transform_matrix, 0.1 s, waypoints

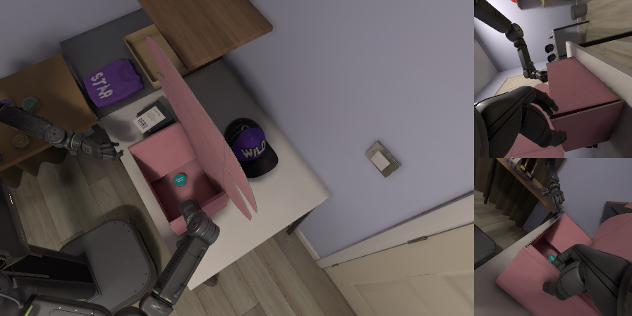R 523 -186 146, -1 6 -100, -3 100 7, 9, tips 12 27 104, 19 50 105, 6 49 106, -9 36 48, -18 35 43. L 417 166 154, 89 -9 -44, -2 97 -23, 34, tips 13 -16 105, 20 -63 105, 5 -63 105, -8 -34 56, -17 -33 50. Base. Camera 532 -481 1169, 22 35 -91, 85 -52 0
right matrix: -1.000 -0.027 -0.011 0.523 -0.028 0.998 0.065 -0.186 0.009 0.065 -0.998 0.146; gripper: 0.009; thumb: 0.012 0.027 0.104; index: 0.019 0.050 0.105; middle: 0.006 0.049 0.106; ring: -0.009 0.036 0.048; little: -0.018 0.035 0.043
left matrix: -0.450 -0.019 0.893 0.417 -0.213 0.973 -0.087 0.166 -0.867 -0.229 -0.442 0.154; gripper: 0.034; thumb: 0.013 -0.016 0.105; index: 0.020 -0.063 0.105; middle: 0.005 -0.063 0.105; ring: -0.008 -0.034 0.056; little: -0.017 -0.033 0.050
base: 0.000 0.000 0.000

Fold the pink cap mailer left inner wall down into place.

right matrix: -1.000 -0.024 -0.006 0.523 -0.025 0.997 0.068 -0.187 0.004 0.068 -0.998 0.146; gripper: 0.000; thumb: 0.012 0.032 0.103; index: 0.020 0.048 0.105; middle: 0.005 0.044 0.103; ring: -0.009 0.035 0.049; little: -0.018 0.034 0.044
left matrix: -0.282 -0.023 0.959 0.422 -0.092 0.996 -0.003 0.166 -0.955 -0.089 -0.283 0.133; thumb: 0.012 -0.016 0.105; index: 0.020 -0.062 0.106; middle: 0.005 -0.063 0.106; little: -0.018 -0.033 0.050
